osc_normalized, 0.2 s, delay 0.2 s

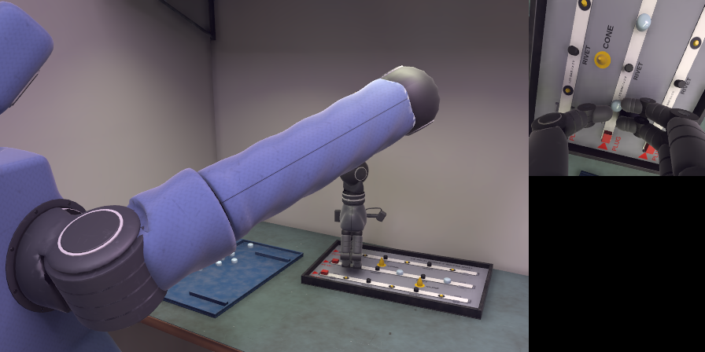R 888 -325 19, 0 -1 -100, -98 -20 0, 7, tips 0 -18 159, 15 15 160, -15 10 159. Base. Camera -411 -719 635, 86 44 -26, 44 -90 -3

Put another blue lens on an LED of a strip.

[0.000, 0.000, 0.000, 0.000, 0.000, 0.000, 0.86, 0.000, -0.024, 0.006, 0.000, 0.025, 0.003, 0.000, 0.012, 0.000, 0.000, 0.000, 0.000]
